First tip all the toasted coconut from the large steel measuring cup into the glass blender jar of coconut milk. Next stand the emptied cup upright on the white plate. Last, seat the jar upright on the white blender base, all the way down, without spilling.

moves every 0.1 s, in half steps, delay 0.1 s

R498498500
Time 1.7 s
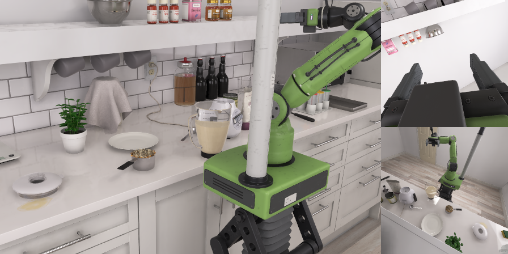C519 R570519591410507542457491410094e617519511

R478506503498496494500
R446520507497488484500
R416534509497482476500
R400542510496478472500
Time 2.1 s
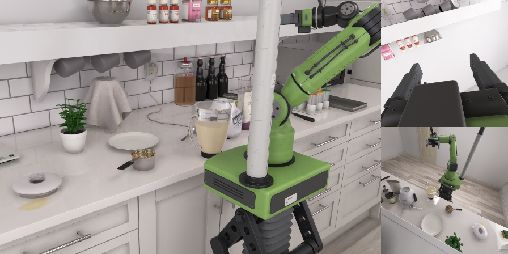C519 R561523592408516535463494407094e613515515

R398546508498478470500
R400548506502480468500
R402552502506480468500e424448543
R404554498508480469500e420452541
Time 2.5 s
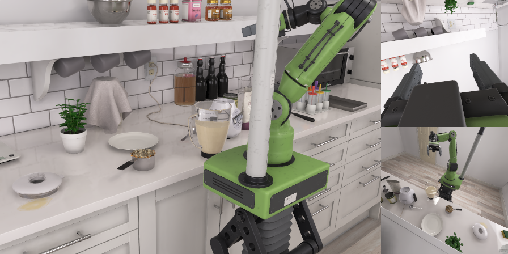C519 R537535594410539520479502402094e601505524

R406556496510480469500e420460537
R408558495512480471500e418464533
R409560493514480471500e412470529
R413562491518480473500e407474523
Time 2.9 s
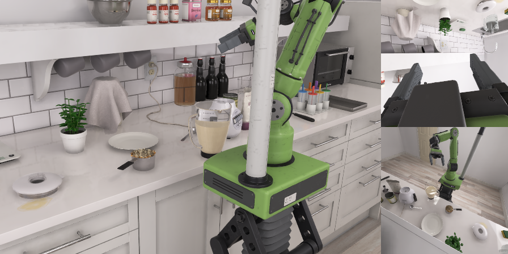C519 R518548593418556512496514401094e584497532

R415566489521480475500
R417566487523478475500e415486517
R419568485525478475500e407490512
R421570485525478477500e382496505
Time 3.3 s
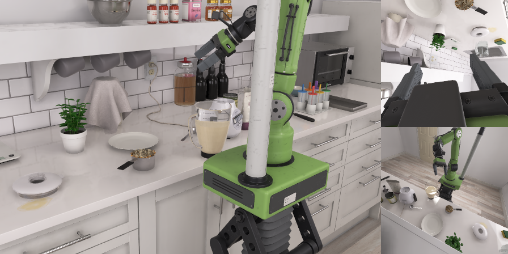C519 R500562590427568509515529406094e565494535

R425574484527478478500e376504501
R427574482529476478500e387512495
R429574478531476480500e397518488
R431576478533476480500
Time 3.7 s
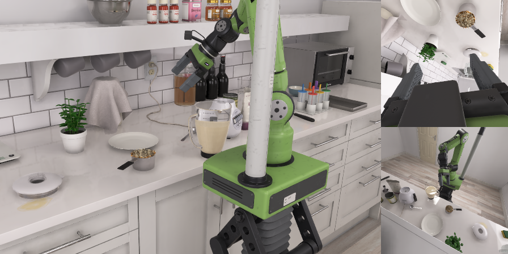C519 R484578586437577513536544418094e540496534

R434578476535474480500
R436578476535472478500
R440580473537472478500
R444582473541470478500
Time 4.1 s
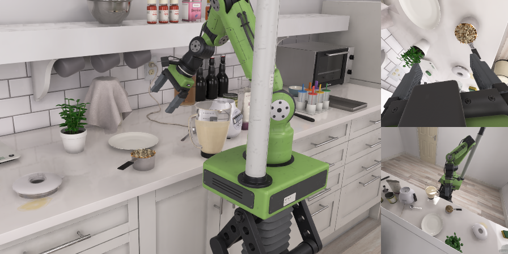C519 R473594582446582520556553437094e519504528

R450580473543468475500e408566431
R456576475545470473500
R465570478544470471500
R473566480542472469500
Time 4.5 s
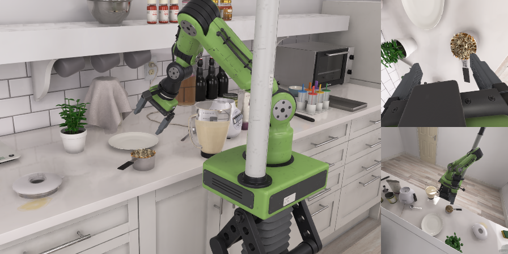C519 R463610577456583534578554469094e502519513

R481560485542474465500
R487552487540476464500e465592410
R495544490538478460500e475590419
R502540494535480456500
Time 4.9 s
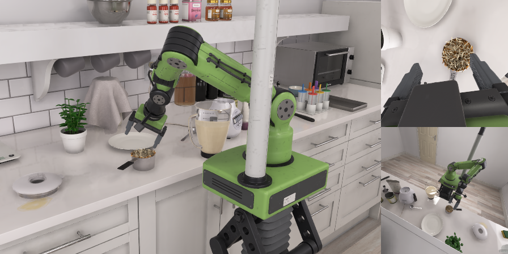C519 R459623574473580553595532500094e494537496

R508534498533484452500
R514528499529486448500
R512518499520490461500
R508506500509496481500
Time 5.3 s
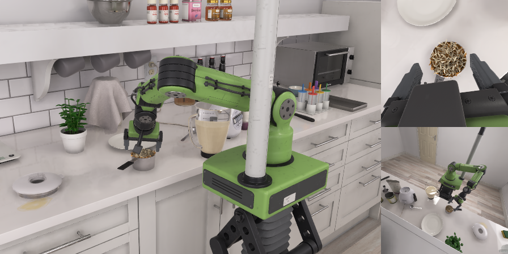C519 R461629574492575565599500512094e492550488

hold
hold
hold
hold
hold
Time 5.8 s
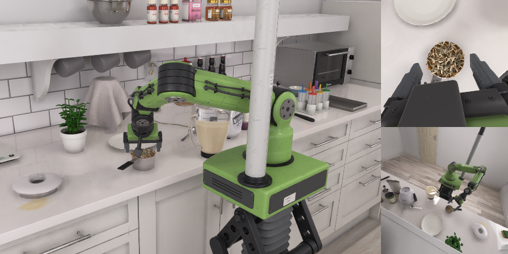C519 R461629574492575565599500512094e492550488

R504496500
hold
hold
R504500502
R501522514
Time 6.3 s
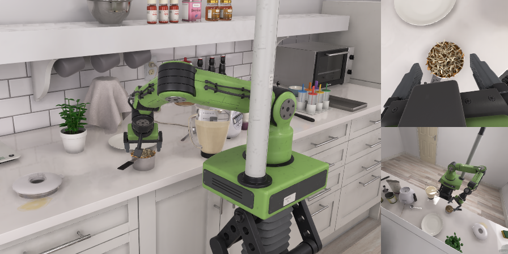C519 R461629574492575565599500512094e492550488

R500546528500502500500
R498558536
R498556534500502500500e474552530
R500544528e481544521
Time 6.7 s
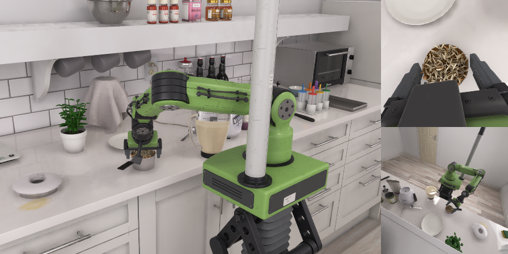C519 R460640581493575566599500511094e487559493

R501532520e487534517
R501514510e493520510
R502504504
hold
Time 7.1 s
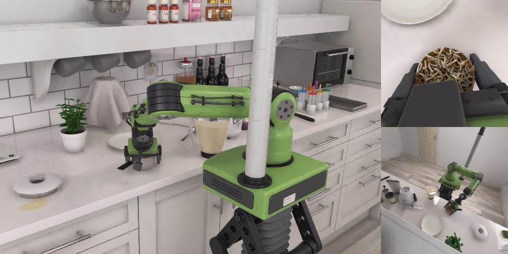C519 R460644583493575566599500510094e485564496

hold
R504496500500500500460
R504496500500500500460
R502496500500500500460
R502498500
